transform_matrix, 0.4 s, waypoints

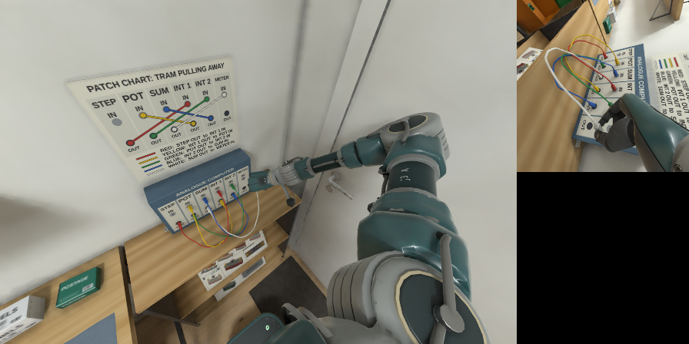R 521 -286 143, 56 -18 -81, 30 95 0, 1, tips 15 35 124, 16 58 126, 7 45 62, -10 43 56, -22 42 51. Base. Camera 105 -30 735, 59 -38 -71, -54 -84 0
matrix: -0.774 0.298 0.559 0.521 0.239 0.954 -0.178 -0.286 -0.587 -0.004 -0.810 0.143; gripper: 0.001; thumb: 0.015 0.035 0.124; index: 0.016 0.058 0.126; middle: 0.007 0.045 0.062; ring: -0.010 0.043 0.056; little: -0.022 0.042 0.051
base: 0.000 0.000 0.000

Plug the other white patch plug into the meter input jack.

matrix: -0.810 0.033 0.586 0.552 0.026 0.999 -0.021 -0.275 -0.586 -0.002 -0.810 0.143; thumb: 0.016 0.043 0.122; index: 0.017 0.050 0.123; ring: -0.010 0.044 0.055; little: -0.021 0.041 0.052
